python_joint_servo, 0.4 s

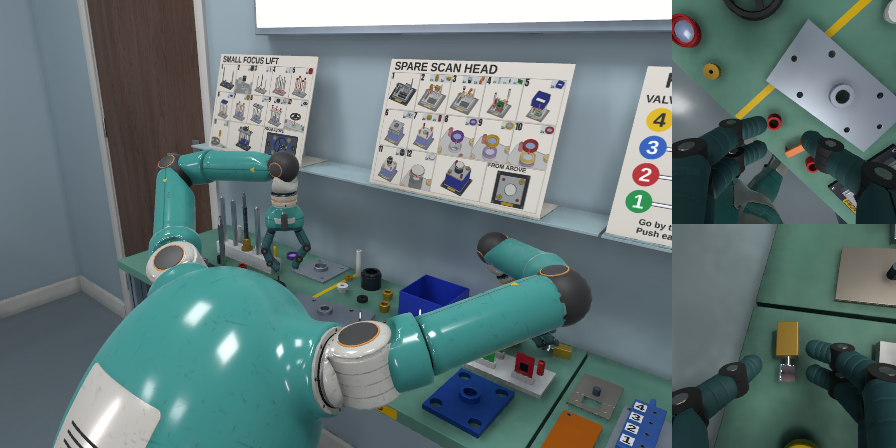R joints 130 70 -95 91 -109 95 37, 637 -354 46, 23 -54 -81, -96 -23 -12, 36, tips 0 -27 145, 12 26 146, -12 26 146. L joints 151 86 -82 129 -55 95 31, 365 191 154, -1 0 -100, 70 -72 0, 28, tips 0 23 145, 12 -22 147, -12 -22 147. Torso joints 278. Base. Camera -410 -595 651, 73 59 -34, 63 -77 0
right.servo_j([2.272, 1.227, -1.656, 1.591, -1.897, 1.664, 0.638])
right.gripper.move(0.036)
right.move_thumb(0.000, -0.027, 0.145)
right.move_index(0.012, 0.026, 0.146)
right.move_middle(-0.012, 0.026, 0.146)
left.servo_j([2.636, 1.506, -1.428, 2.258, -0.964, 1.662, 0.538])
left.gripper.move(0.028)
left.move_thumb(0.000, 0.023, 0.145)
left.move_index(0.012, -0.022, 0.147)
left.move_middle(-0.012, -0.022, 0.147)
torso.move(0.278)
base.move(0.000, 0.000, 0.000)

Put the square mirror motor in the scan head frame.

right.servo_j([2.211, 1.332, -1.569, 1.507, -1.725, 1.524, 0.487])
left.servo_j([2.635, 1.507, -1.429, 2.258, -0.965, 1.663, 0.537])
left.move_thumb(0.000, 0.022, 0.145)
